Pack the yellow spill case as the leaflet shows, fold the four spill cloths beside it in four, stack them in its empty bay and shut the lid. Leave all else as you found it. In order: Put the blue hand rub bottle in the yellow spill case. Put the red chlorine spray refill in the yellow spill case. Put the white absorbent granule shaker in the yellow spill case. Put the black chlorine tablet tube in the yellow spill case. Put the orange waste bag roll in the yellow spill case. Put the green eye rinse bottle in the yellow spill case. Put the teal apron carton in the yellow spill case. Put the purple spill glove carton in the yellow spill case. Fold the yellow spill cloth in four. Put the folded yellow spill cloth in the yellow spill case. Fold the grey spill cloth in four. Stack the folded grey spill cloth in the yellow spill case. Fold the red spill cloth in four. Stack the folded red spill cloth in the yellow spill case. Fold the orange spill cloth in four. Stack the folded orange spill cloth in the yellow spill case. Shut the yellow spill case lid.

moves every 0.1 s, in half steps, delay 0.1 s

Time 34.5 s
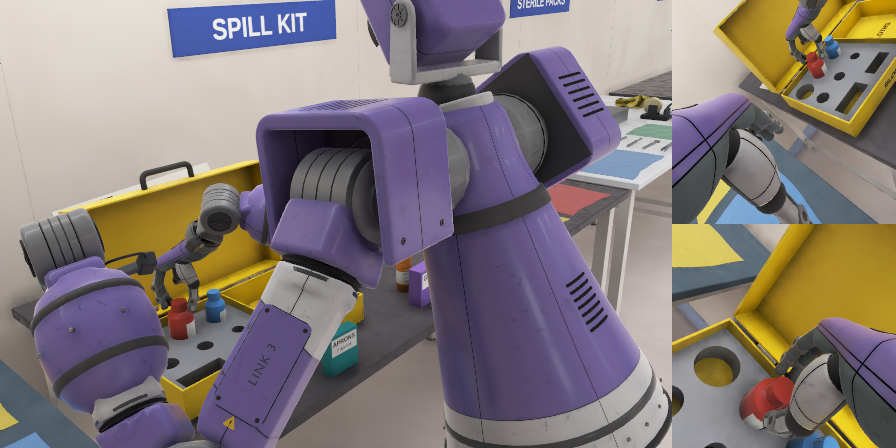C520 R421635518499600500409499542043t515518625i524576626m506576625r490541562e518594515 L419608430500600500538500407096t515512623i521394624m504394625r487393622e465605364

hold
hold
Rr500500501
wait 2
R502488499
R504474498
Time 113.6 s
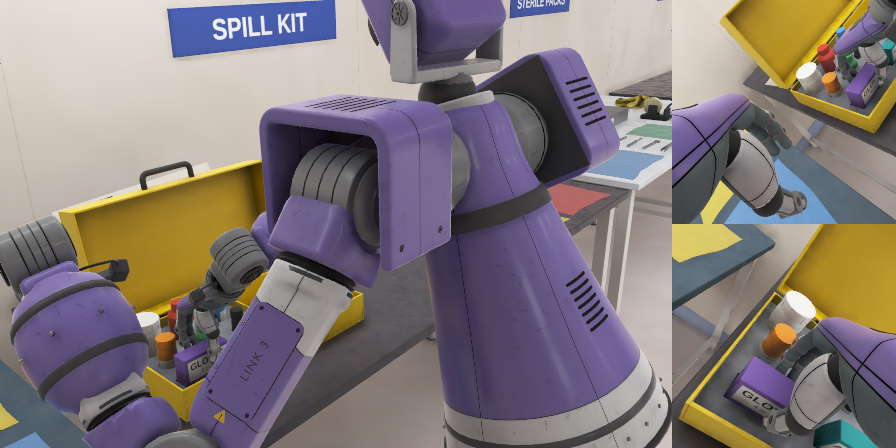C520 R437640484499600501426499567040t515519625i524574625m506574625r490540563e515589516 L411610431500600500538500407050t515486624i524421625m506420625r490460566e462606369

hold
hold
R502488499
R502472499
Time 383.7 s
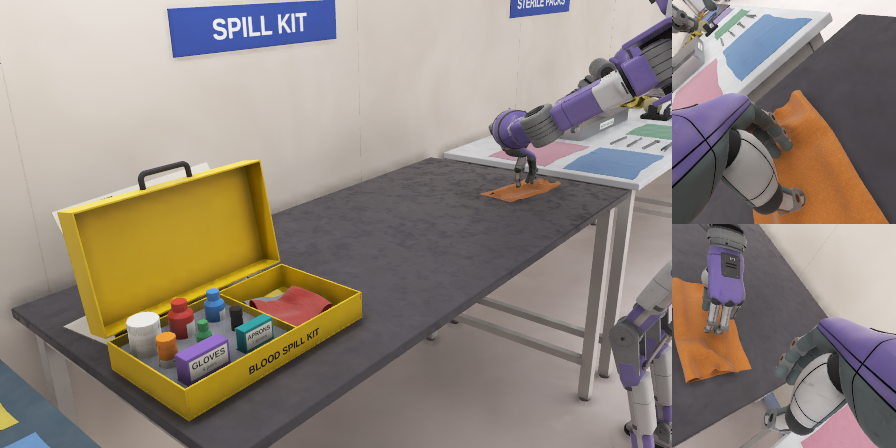C520 R691618788500600501401500513036t515521625i524572626m506572625r490540566e788555783 L650654755502600501422502438044t515483624i523424626m506424626r490460566e634589671

hold
L500504500
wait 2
L500502500
L500504500
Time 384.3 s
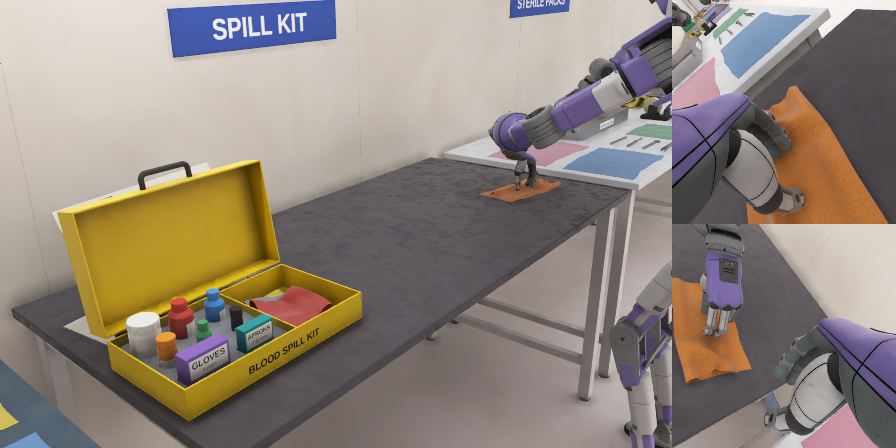C520 R691618788500600501401500513036t515521625i524572626m506572625r490540566e789555783 L650656755501600501422502438044t515483624i523424626m506424626r490460566e635590671

L500506500
L500508500
L501508502
L501508502
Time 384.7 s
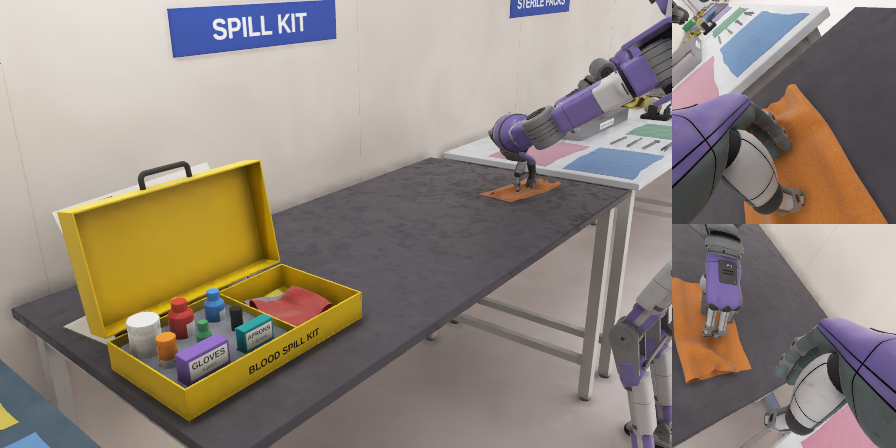C520 R691618788500600501401500513036t515521625i524572626m506572625r490540566e789555783 L649657755501600501422502438044t515483624i523424626m506424626r490460566e636591671

L500510500
Lt500499500
L499508498t500496500i500502500m500502500
L499506498t501489499i500506499m500505499r500500498
Lt501483497i499509498m500508498r500500497
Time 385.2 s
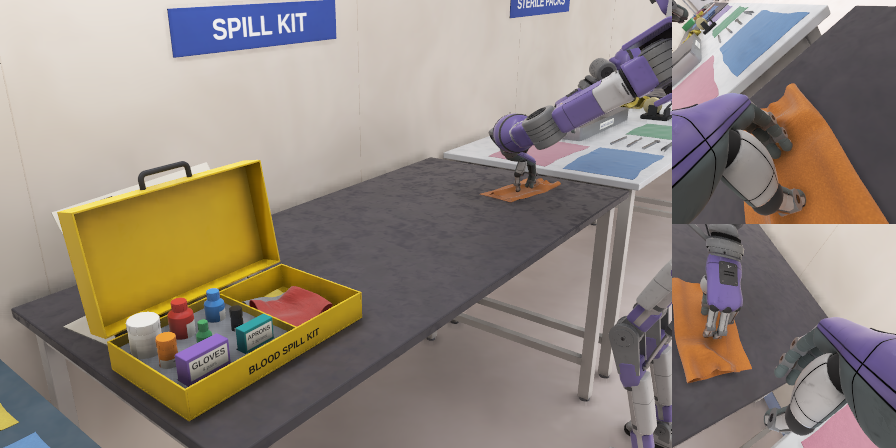C520 R692618788500600501401500513036t515521625i524572626m506572625r490540566e788555783 L650657755501600501422501438044t515483624i523424626m506424625r490460566e636591672

Lt501483497i499509499m500508498r500500497
Lt501487497i500507499m500507498r500500497
L500504500t500496500i500504500m500504500r500500497
L500506500t500502501m500501501r500500497
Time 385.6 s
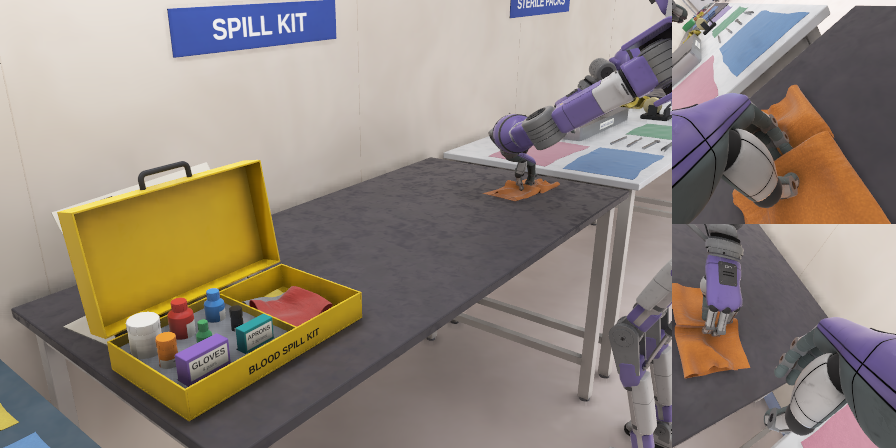C520 R692618788500600501401500513036t515521625i524572626m506572625r490540566e788555783 L650658755501600501422502438017t516465621i523434624m506434623r490460563e636591672

Lt499505502i500500501r500500497
L499508498m500500501r500499498
Lt499504502
Lt500504502m500499501r500499500
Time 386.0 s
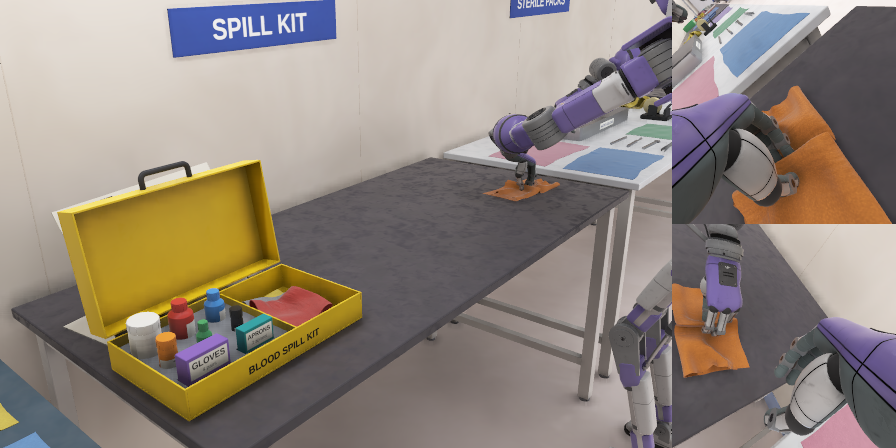C520 R692618788500600501401500513036t515521625i524572626m506572625r490540566e789555783 L650658755502600501422502438015t516466623i523436624m506436624r490459559e636591672

Lt500507502i501497501m500497501r500500503
Lt499509501i501495501m500495501r500501506
L498508496t499510502i501494501m500495501r500501506
L498508496500500500500t499511502i500494501m500495501r500501504
Lt500510502i500494501
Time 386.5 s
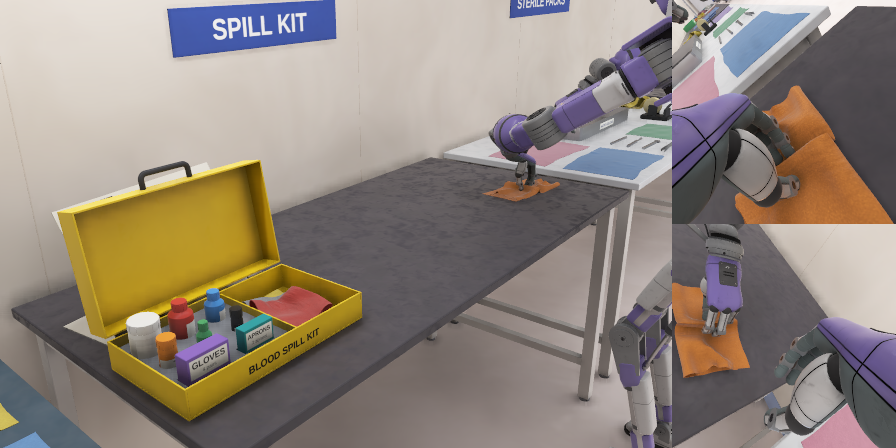C520 R692618788500600501401500513036t515521625i524572626m506572625r490540566e788555783 L650657755502600501422502438022t515470623i523434625m506433625r490460564e636591672

L499508498t500510501m500497500r500500501
Lt500510501m500498500
Lt500507501i501501500m500501500
L496508497t501497500i500502500
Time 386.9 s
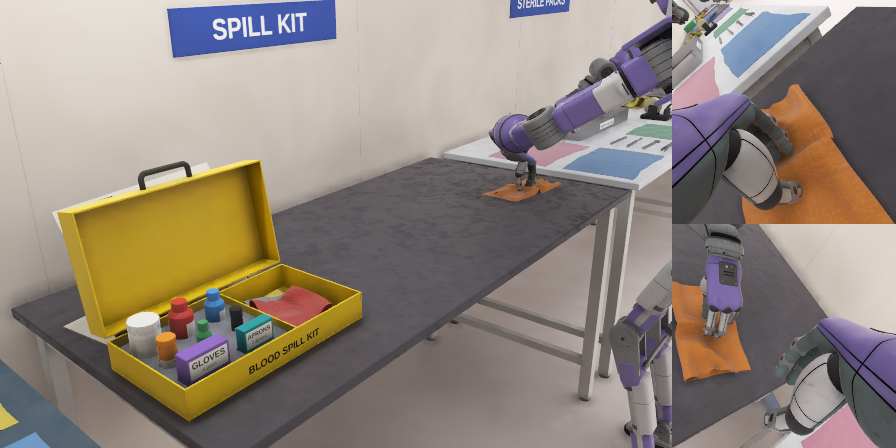C520 R692618788500600501401500513036t515521625i524572626m506572625r490540566e789555783 L650657755502600501422502438032t515475624i523429626m506429625r490460566e636591672

Lt501488498i499506499m500506499r500500498
Lt502481495i499509497m500508497r500500497
L501506497t503474491i499513496m499512495r500500497
Lt502482494m499509497r500500497
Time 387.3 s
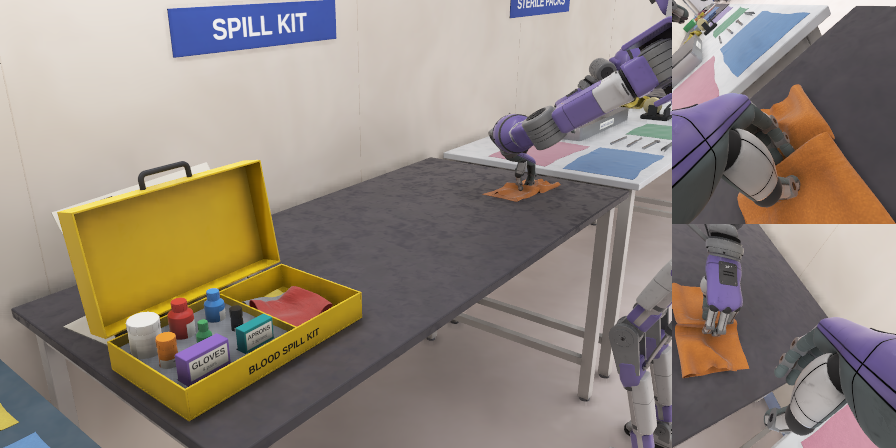C520 R691618788500600501401500513036t515521625i524572626m506572625r490540566e788555783 L650658755502600501422502438016t516465622i523435624m506434624r490460564e636591672

L499504498t501486495i499509498m500507498r500500497
L500506500r500500497
Lt502489495i499509498r500500497
L500508500t501493498i499507499m500504500r500499497
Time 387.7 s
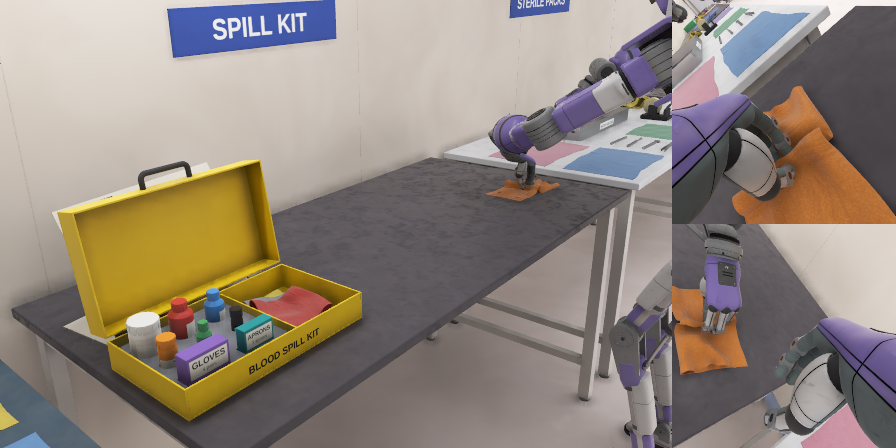C520 R691618788500600501401500513036t515521625i524572626m506572625r490540566e789555783 L650658755502600502422502438004t515457621i523438624m506440622r490460560e636591672

Lt501492497
Li499507498m500505499r500499498
Lt502485494i499510497m499507497r500499499
Lr500499499
L499508498t502482492i498512496m499509496r500499499
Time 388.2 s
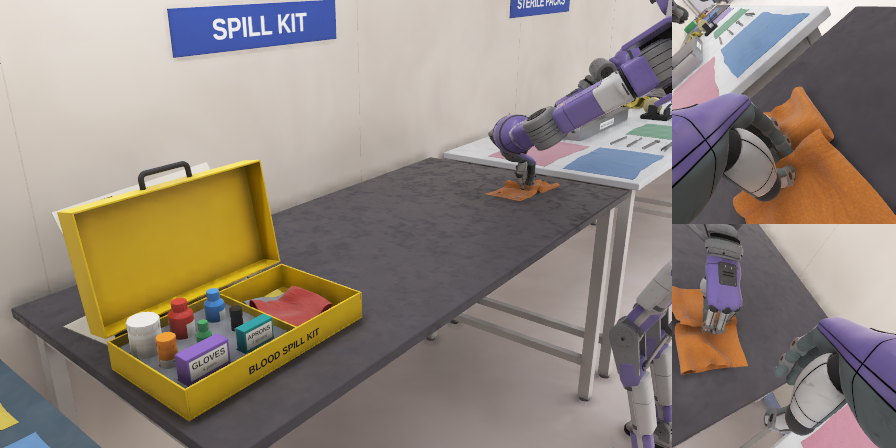C520 R692618788500600501401500513036t515521625i524572626m506572625r490540566e789555783 L650658755502600502422503438003t516458621i523440624m506441623r490458557e636591672

Lt503481491
Lt503480491i498512496
L499508498
L499506498i499511496m500509497
Lt503480491
Li499512496
Lt503479490m500509496
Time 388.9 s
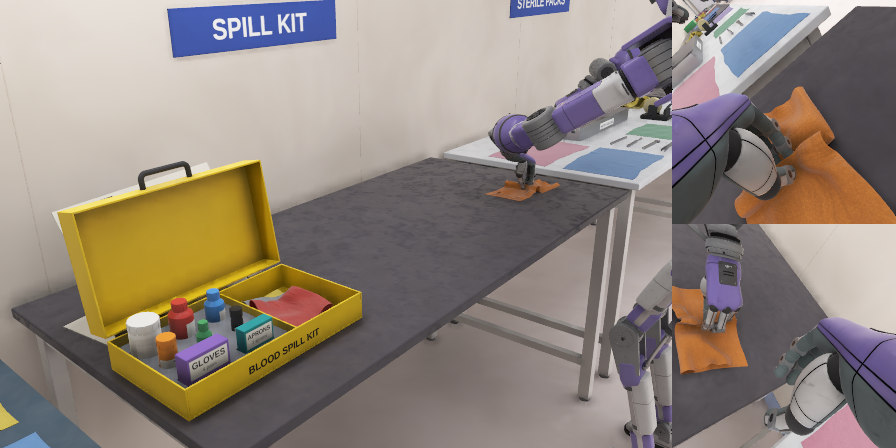C520 R691618788500600501401500513036t515521625i524572626m506572625r490540566e788555783 L650657755502600502422502438001t516458622i524442624m506443623r490457556e636591672

hold
Lm500510496
hold
L500498500t502478490i497512496
L502492499
L502484499
L500476500t503477489i498512495m499510495
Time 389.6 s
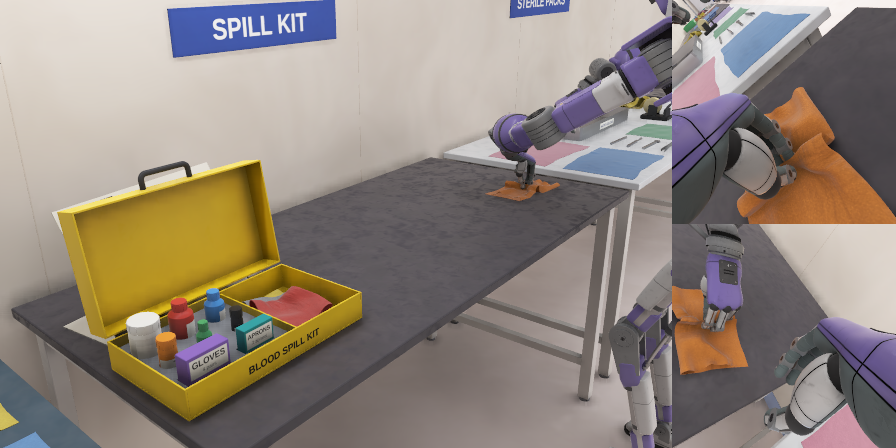C520 R691618788500600501401500513036t515521625i524572626m506572625r490540566e789555783 L650657755502600501422502438000t516458622i523444624m507443624r490457556e636591671

L497466499
L499460498
L500454500
L501448502m498511495
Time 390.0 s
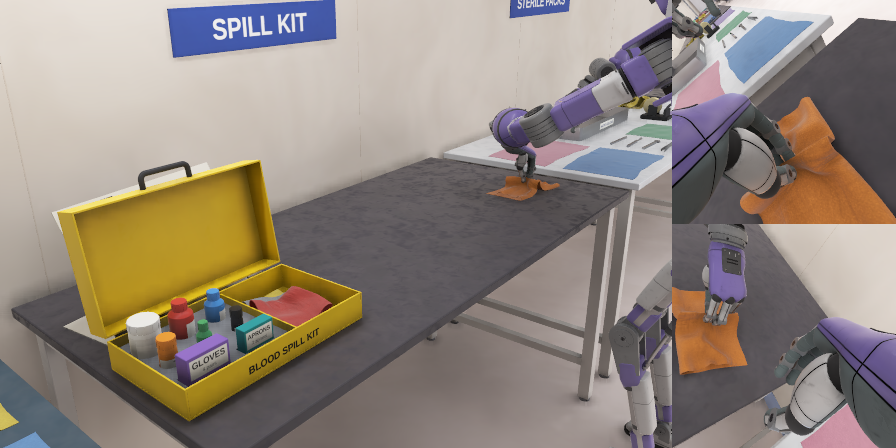C520 R691618788500600501401500513036t515521625i524572626m506572625r490540566e789555783 L649650755501600501422502438000t516458622i523444624m507443624r490457556e633589670

L500444500
L501446497
L498446496
L497446495e481472493
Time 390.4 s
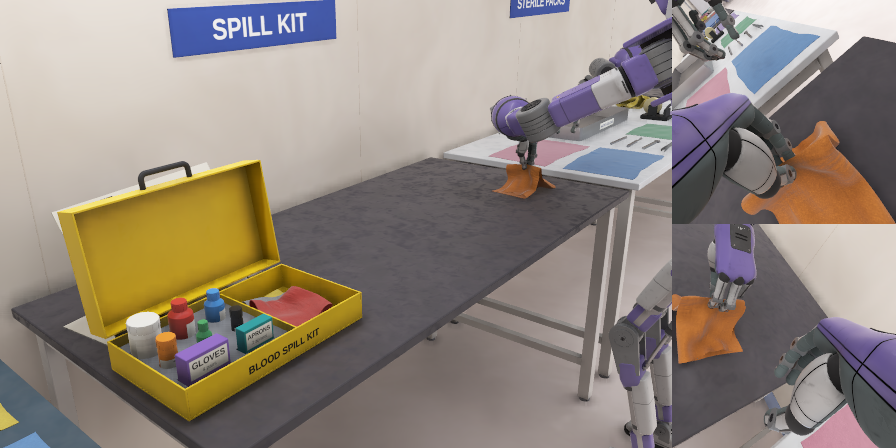C520 R691618788500600501401500513036t515521625i524572626m506572625r490540566e789555783 L650639755501600501422502438000t516458622i523444624m506443624r490457556e630584669

L498446490
L498448486
L496450482
L494456483
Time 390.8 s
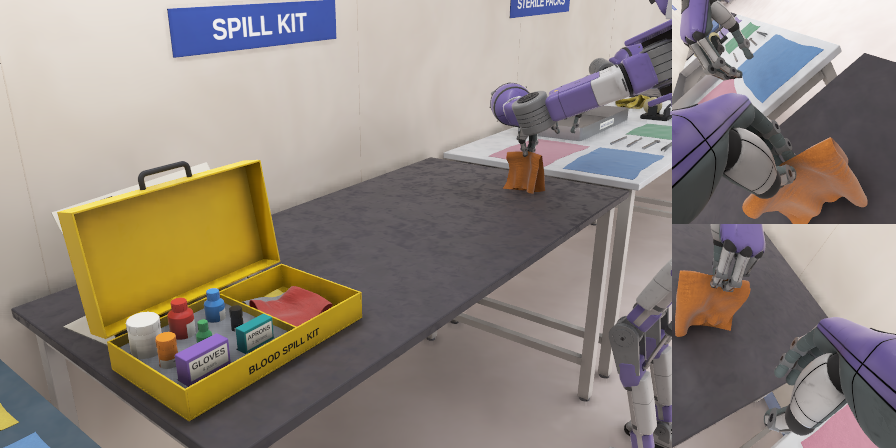C520 R691618788500600501401500513036t515521625i524572626m506572625r490540566e789555783 L649627753501600501422502438000t516458622i523444624m506443624r490457556e626579666

L495466485
L498478490
L497486495
hold
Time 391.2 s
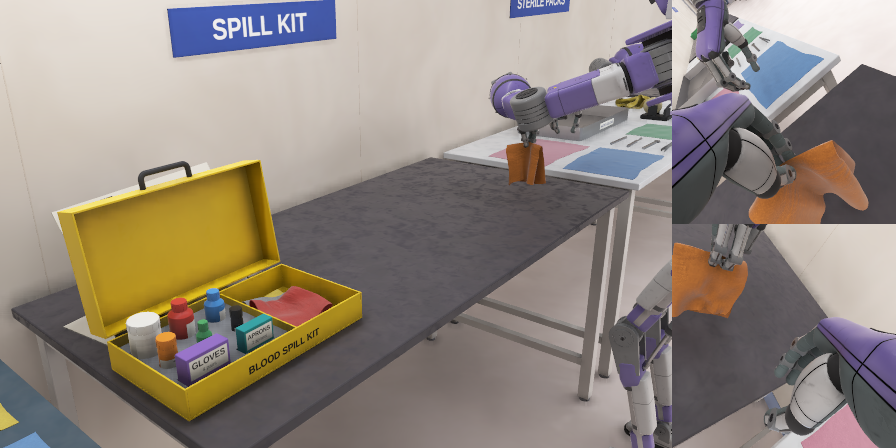C520 R691618788500600501401500513036t515521625i524572626m506572625r490540566e789555783 L648620750501600501422502438000t516458622i523444624m506443624r490457556e624576663

hold
hold
hold
hold
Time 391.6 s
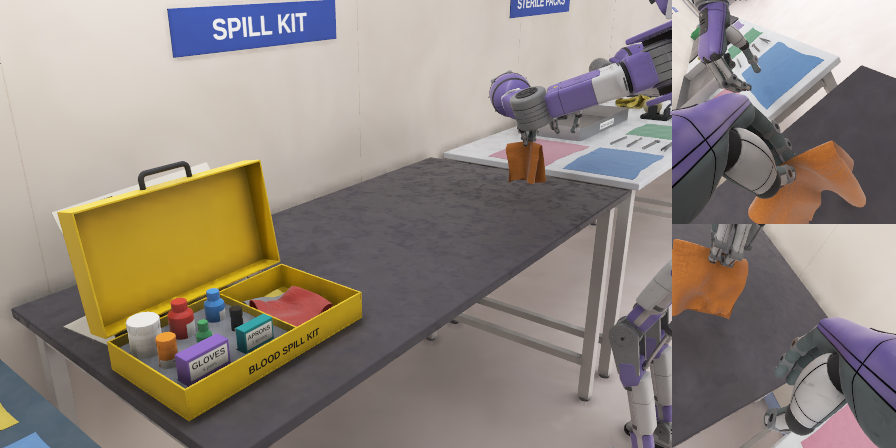C520 R691618788500600501401500513036t515521625i524572626m506572625r490540566e789555783 L648619749502600501422502438000t516458622i523444624m506443624r490457556e624576663

hold
hold
hold
hold
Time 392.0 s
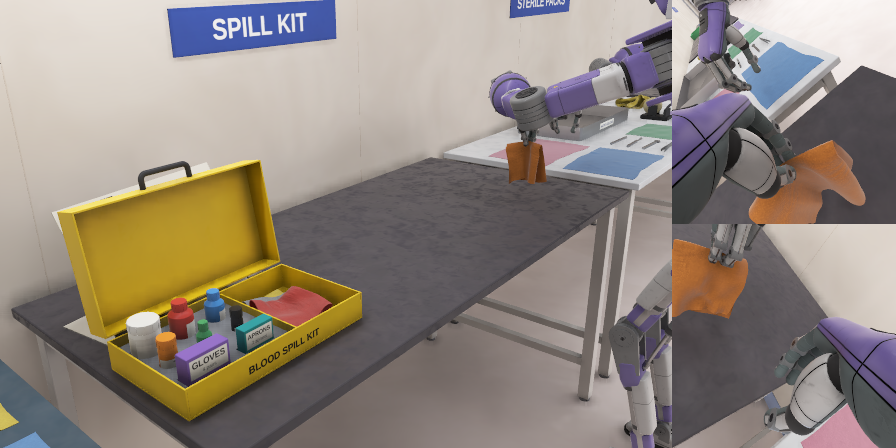C520 R691618788500600501401500513036t515521625i524572626m506572625r490540566e789555783 L648619749502600501422502438000t516458622i523444624m506443624r490457556e624576663

hold
hold
hold
hold
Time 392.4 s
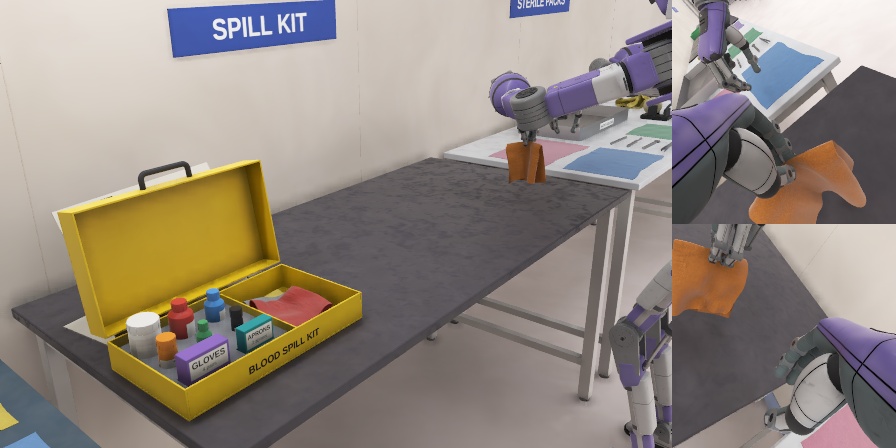C520 R691618788500600501401500513036t515521625i524572626m506572625r490540566e789555783 L648619749502600501422502438000t516458622i523444624m506443624r490457556e624576663

hold
hold
hold
hold
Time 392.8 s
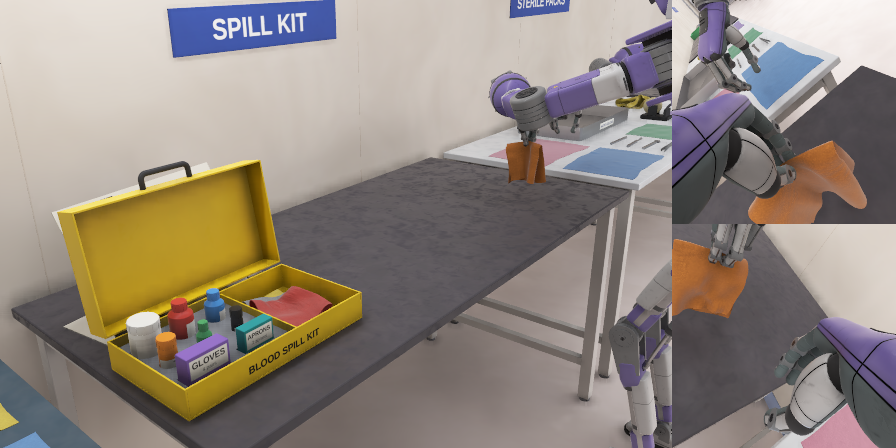C520 R691618788500600501401500513036t515521625i524572626m506572625r490540566e789555783 L648619749502600501422502438000t516458622i523444624m506443624r490457556e624576663

hold
hold
L497500493500496500500
L492500484500490500500
L485500469500484500500
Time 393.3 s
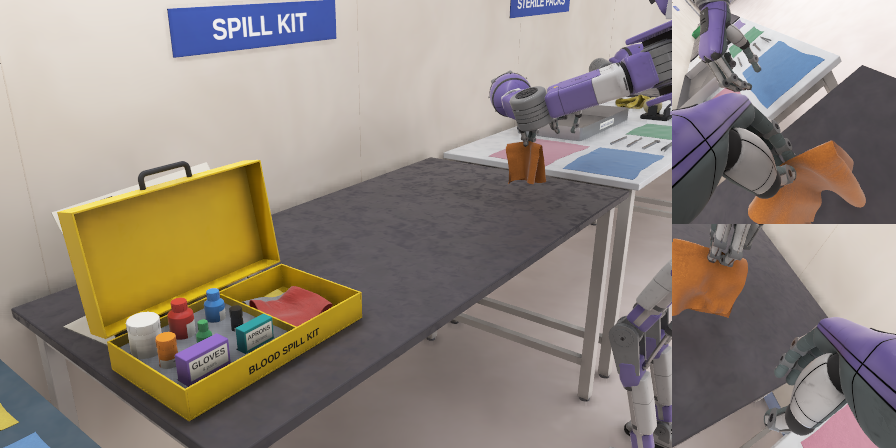C520 R691618788500600501401500513036t515521625i524572626m506572625r490540566e789555783 L648619749502600501423502436000t516458622i523444624m506443624r490457556e624576663

L480500458500478500500
L478498453500474500500
L477498451498474501500e488488433
L476500449497474499500e491486434
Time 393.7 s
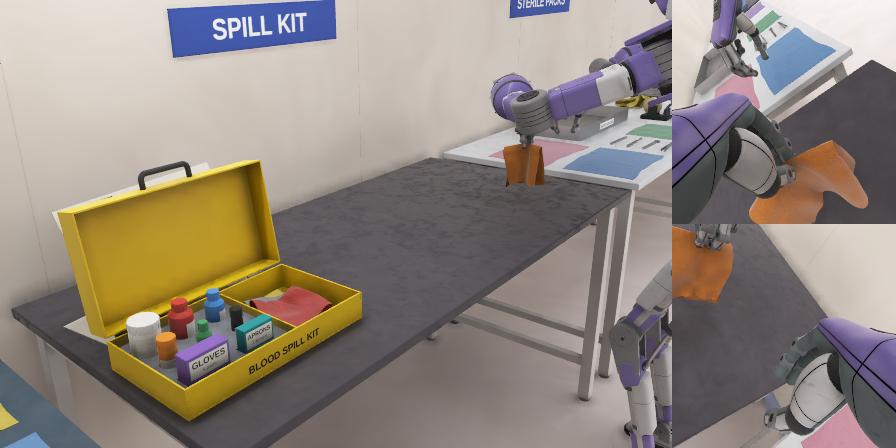C520 R691618788500600501401500513036t515521625i524572626m506572625r490540566e789555783 L643619740501600502435502424000t515458622i523444624m506443624r490457556e621576652

L475500452499474498500
L475500452500472500500
L475498452500472500500
L477500451498474501500
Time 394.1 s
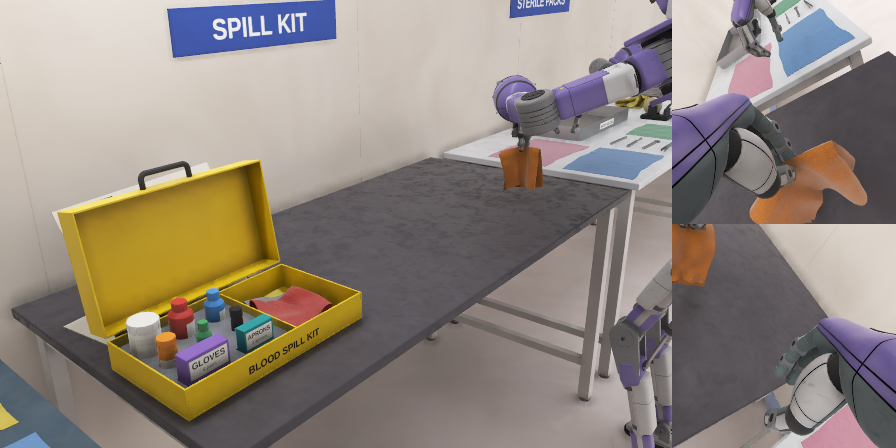C520 R691618788500600500401500513036t515521625i524572626m506572625r490540566e788555783 L638619729501600501451501413000t515458622i523444624m506443624r490457556e620574637

L477500451498474501500
L474498450500474500500
L474498450500472500500
L477500451498472501500
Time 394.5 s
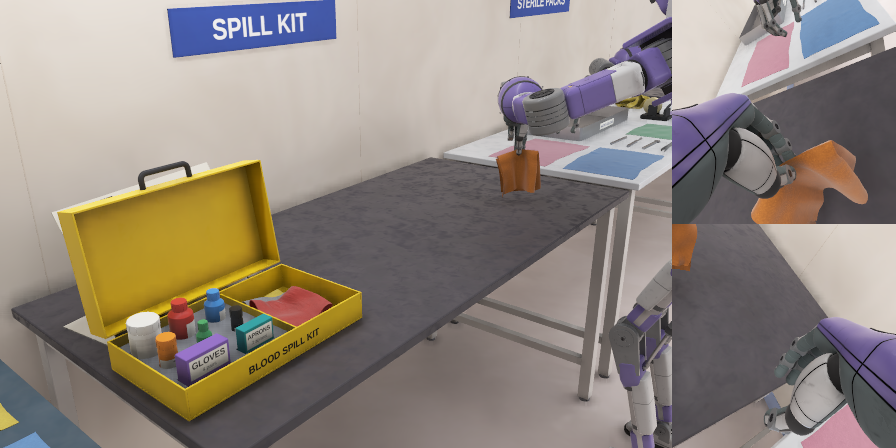C520 R691618788500600500401500513036t515521625i524572626m506572625r490540566e788555783 L633618719500600501469501405000t515458622i523444624m506443624r490457556e621571624

L477500451497474499500
L477498451499474498500
L476500449500472500500
L478500449500472500500
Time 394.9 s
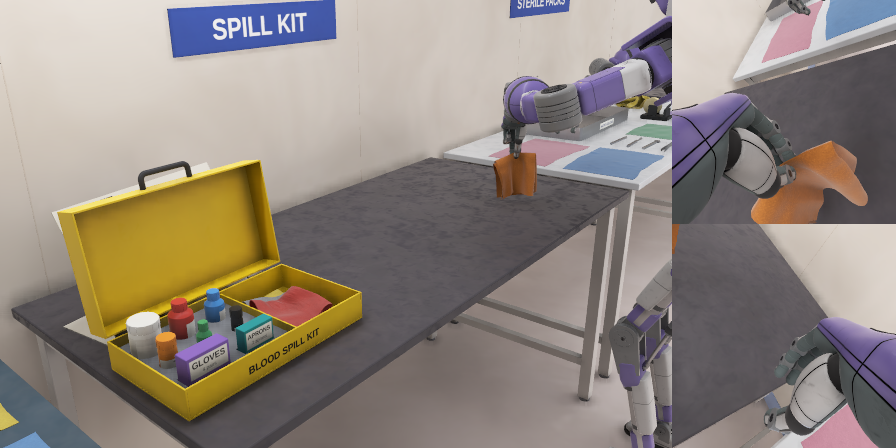C520 R691618788500600500401500513036t515521625i524572626m506572625r490540566e789555783 L628618709501600500488500401000t515458622i523444624m506443624r490457556e623567612

L479500446498474501500
L479500446498474501500
L481500445500474500500
L482500442500472500500
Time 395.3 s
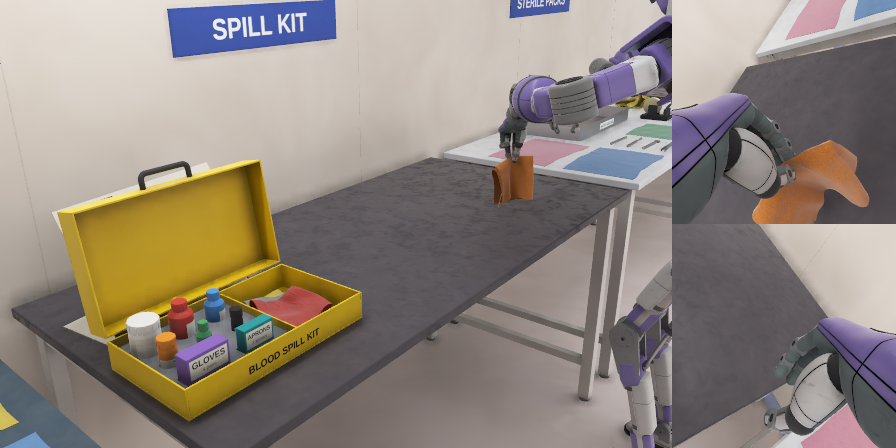C520 R691618788500600500401500513036t515521625i524572626m506572625r490540566e788555783 L624618697500600500508500400000t515458622i523444624m506443624r490457556e627561601

L483500440500472500500
L486502438500472500500
L485502436500472500500
L488502437500474500500
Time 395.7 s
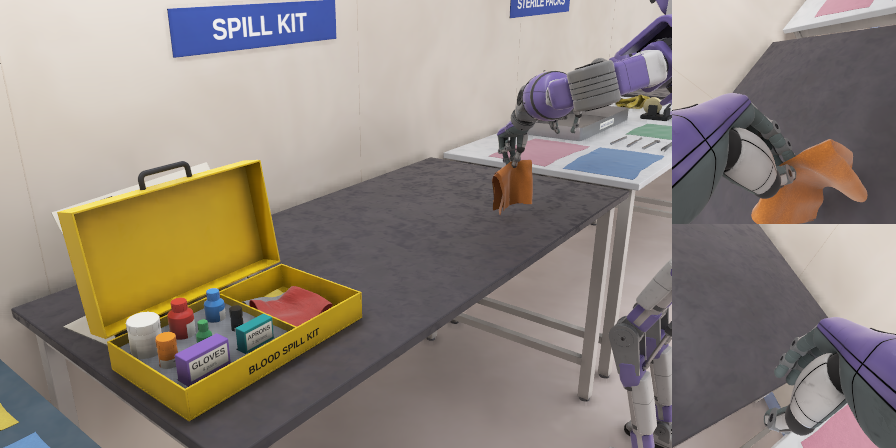C520 R691618788500600501401500513036t515521625i524572626m506572625r490540566e788555783 L620618685500600500528500404000t516458622i523444624m506443624r490457556e634552590

L486502433498472501500
L487502435498472501500e537456467
L487500435500472500500e542464467
L487500435500474500500e542464471
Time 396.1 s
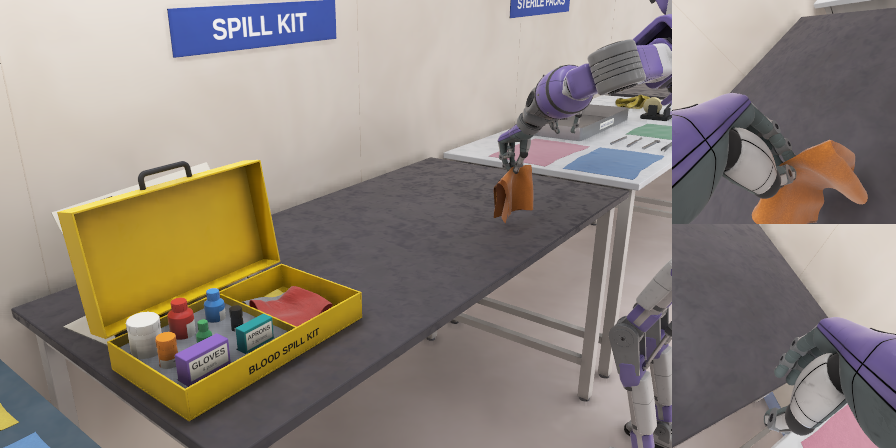C520 R691618788500600501401500513036t515521625i524572626m506572625r490540566e788555783 L617619671500600500547500412000t516458622i523444624m506443624r490457556e641542583

L489502434500474500500
L488502437499474498500
L487500440500474500500
L490502450500478500500
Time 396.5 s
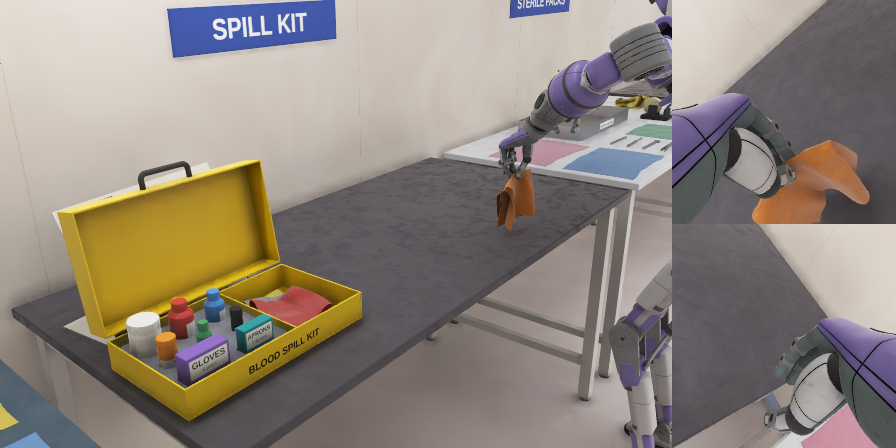C520 R691618788500600501401500513036t515521625i524572626m506572625r490540566e789555783 L615619657500600500563500422000t516458622i523444624m506443624r490457556e650534577

L492502460500484500500
L493500472498488501500
L496500482498492501500
L498500492
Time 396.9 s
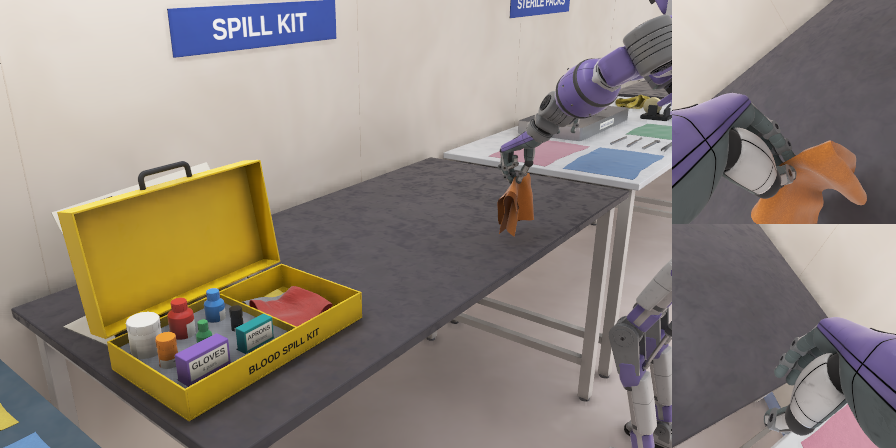C520 R691618788500600501401500513036t515521625i524572626m506572625r490540566e789555783 L613619650500600500572500430000t516458622i523444624m506443624r490457556e656531575

hold
hold
hold
hold
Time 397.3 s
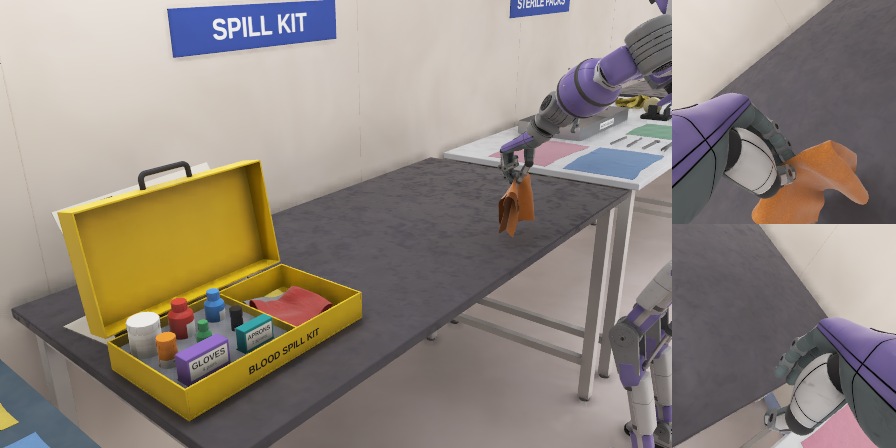C520 R691618788500600501401500513036t515521625i524572626m506572625r490540566e789555783 L613619649500600500572500431000t516458622i523444624m506443624r490457556e656530574

hold
hold
B500501500
B500504500
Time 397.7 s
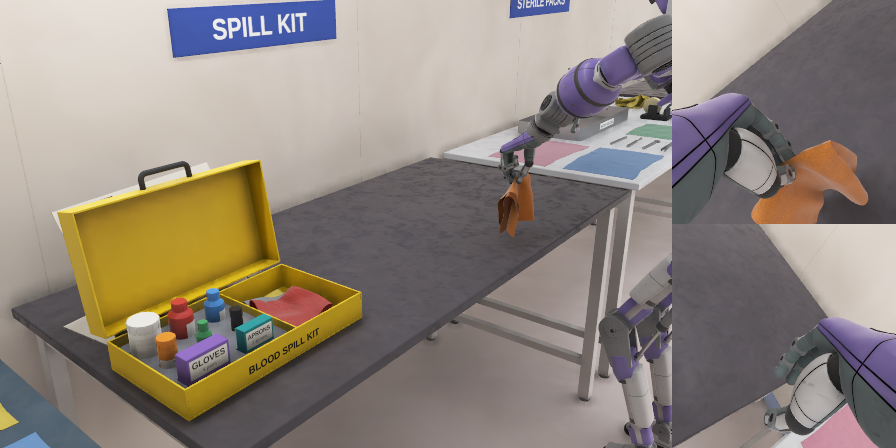C520 R691618788500600501401500513036t515521625i524572626m506572625r490540566e789555783 L613619649500600500572500431000t516458622i523444624m506443624r490457556e656530574

B500507500
B499510500
B499513500
B499516500
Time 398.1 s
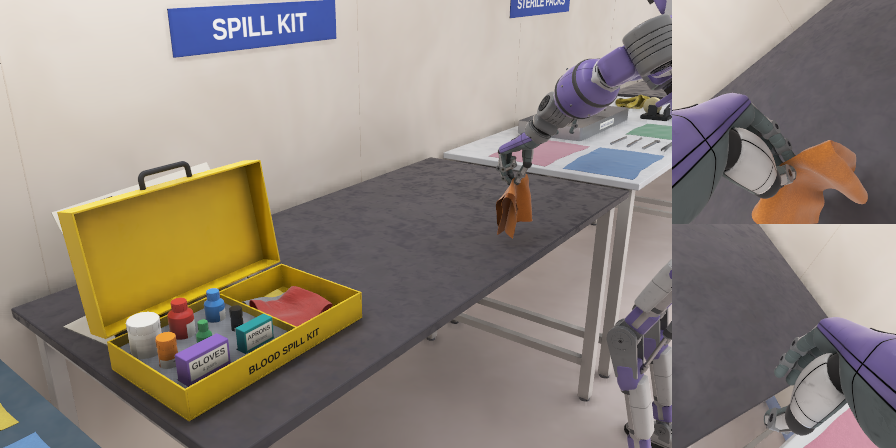C520 R689618786500600501401500513036t515521625i524572626m506572625r490540566e787555781 L611619647500600500572500431000t516458622i523444624m506443624r490457556e655530572

B499519501
B498521501
B498523500
B498526500
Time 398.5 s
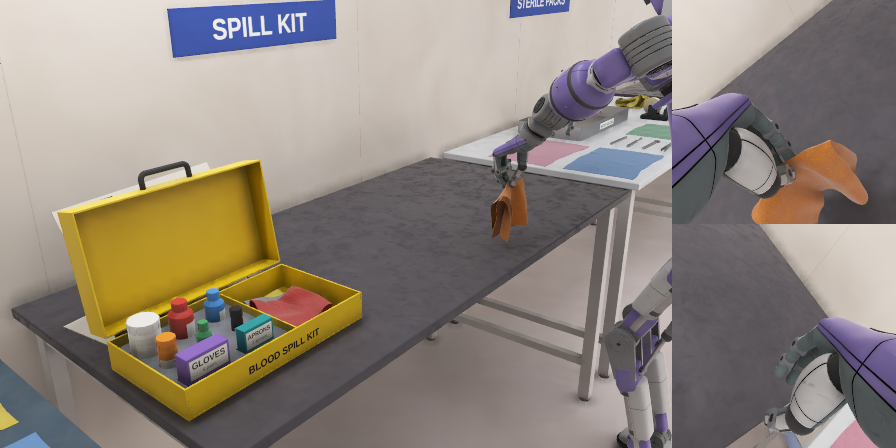C520 R684618779500600501401500513036t515521625i524572626m506572625r490540566e782555776 L606619640500600500572500431000t516458622i523444624m506443624r490457556e650530566

B499529501
B498530501
B498532500
B498534500
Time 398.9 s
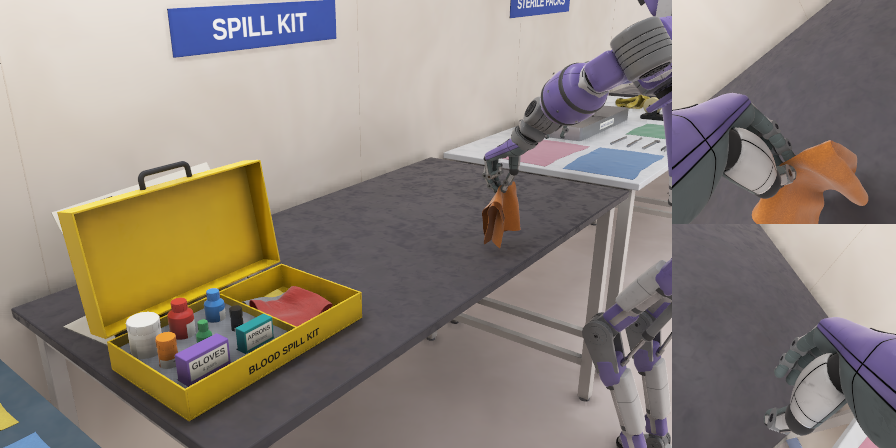C520 R676618770500600501401500513036t515521625i524572626m506572625r490540566e774555767 L598619630500600500572500431000t516458622i523444624m506443624r490457556e643530557

B498535501
B498536501
B497538501
B497539500
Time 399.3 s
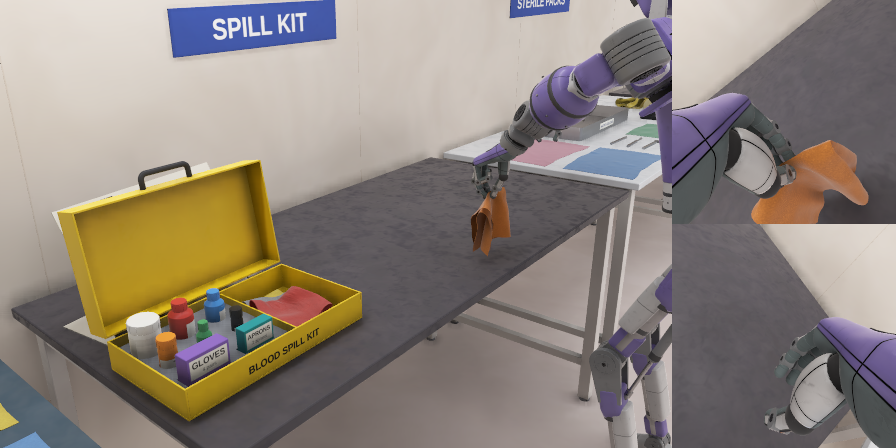C520 R666618758500600501401500513036t515521625i524572626m506572625r490540566e764555755 L588619619500600500572500431000t516458622i523444624m506443624r490457556e633530546

B497540500
B498540501
B498541501
B497541501
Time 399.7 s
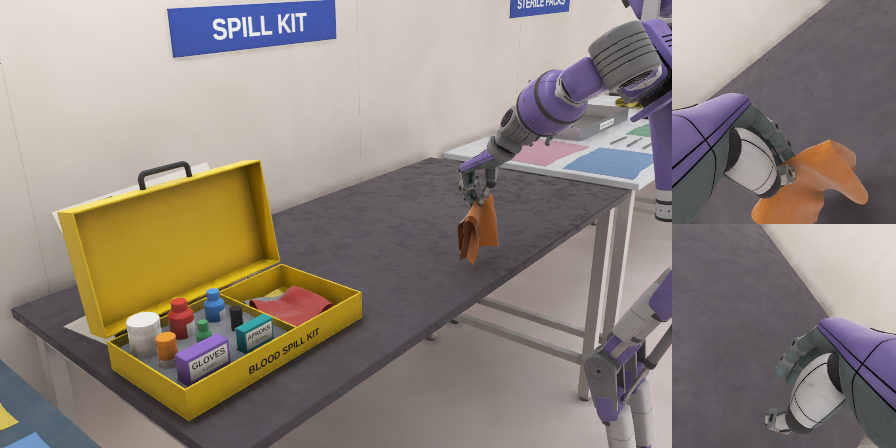C520 R655618745500600501401500513036t515521625i524572626m506572625r490540566e754555742 L578619605500600500572500431000t516458622i523444624m506443624r490457556e623530533

B497541501
B497541501
B498541500
B498540500
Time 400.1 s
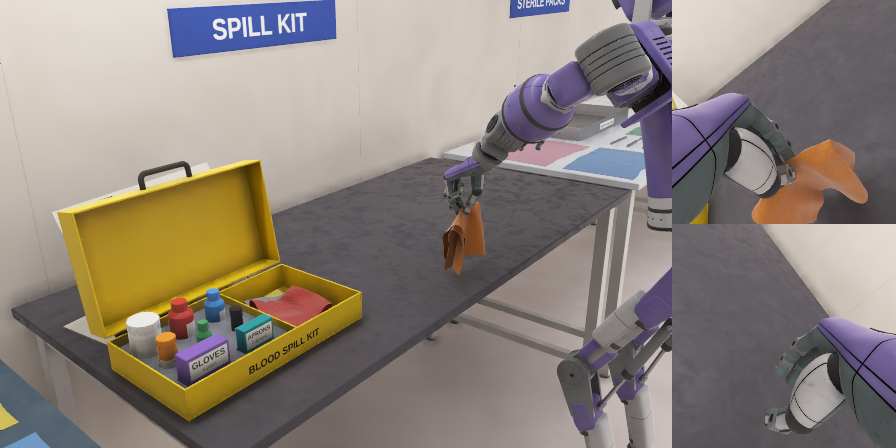C520 R644618731500600501401500512036t515521625i524572626m506572625r490540566e742555729 L567619591500600500573500431000t516458622i523444624m506443624r490457556e612530519

B497539501
B497537501
B498536501
B498535500
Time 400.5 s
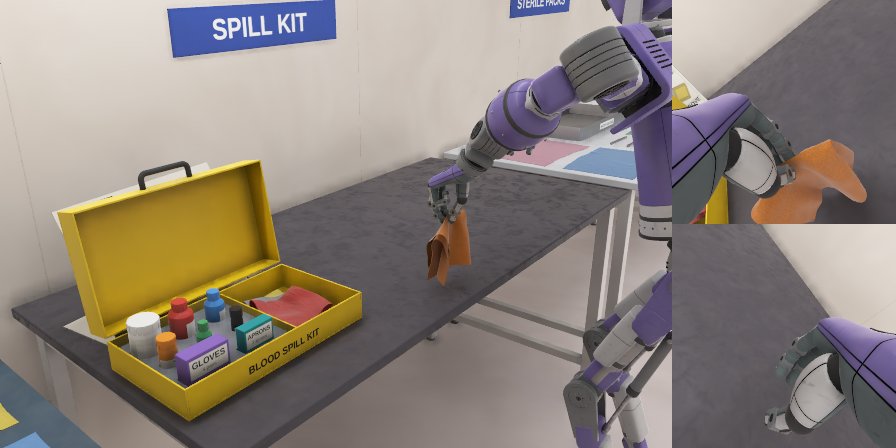C520 R633618719500600501401500512036t515521625i524572626m506572625r490540566e732555716 L556619579500600500573500431000t516458622i523444624m506443624r490457556e602530506

B498533500
B498531501
B498530501
B498528501
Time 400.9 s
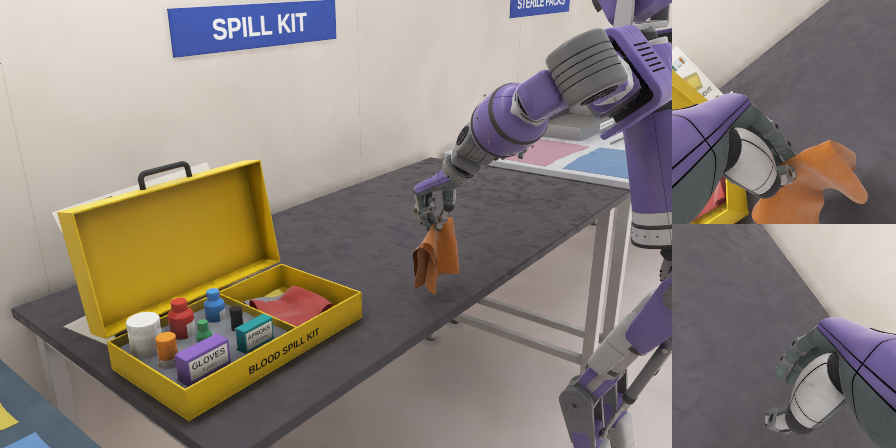C520 R624618708500600501401500512036t515521625i524572626m506572625r490540566e722555706 L548619568500600500573500431000t516458622i523444624m506443624r490457556e593530495

B498525500
B499523500
B499520500
B499517501
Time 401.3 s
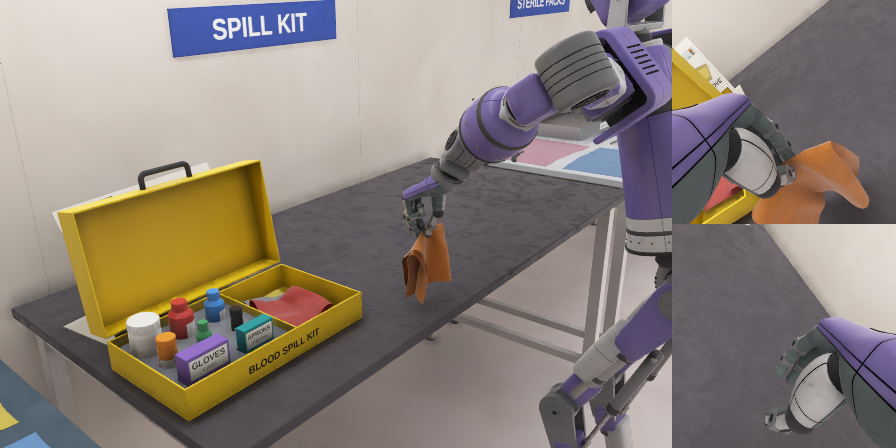C520 R618618700500600501401500512036t515521625i524572626m506572625r490540566e715555697 L541619560500600500573500432000t516458622i523444624m506443624r490457556e586530486

B499514500
B499511500
B499509500
B500506500
